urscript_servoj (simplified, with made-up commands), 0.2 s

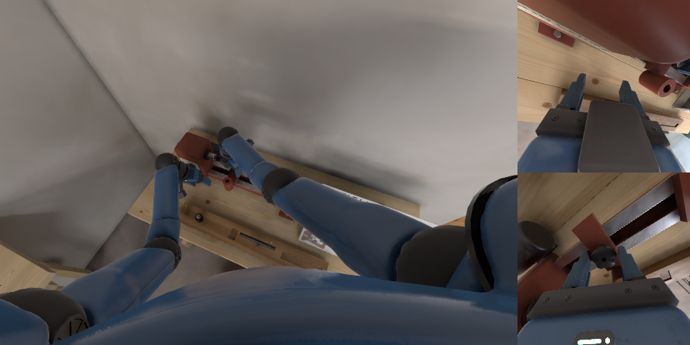R joints -25 43 34 0 -76 -100, 599 28 896, 0 0 -100, -82 -57 0, 51. L joints 4 17 71 18 -83 -20, 563 178 879, 12 -30 -95, -27 -93 26, 64. Torso joints 808. Base. Camera 97 -9 1718, 50 -7 -86, -14 -99 0
right: servoj([-0.4389, 0.7454, 0.5853, 0.0004, -1.3285, -1.7403])
right: rq_move(117)
left: servoj([0.0654, 0.2965, 1.2476, 0.3171, -1.4492, -0.3497])
left: rq_move(82)
set_torso([0.808])
set_base([0.000, 0.000, 0.0000])

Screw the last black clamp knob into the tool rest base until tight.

right: servoj([-0.4392, 0.7426, 0.5906, 0.0009, -1.3317, -2.0712])
set_base([0.000, 0.000, -0.0001])
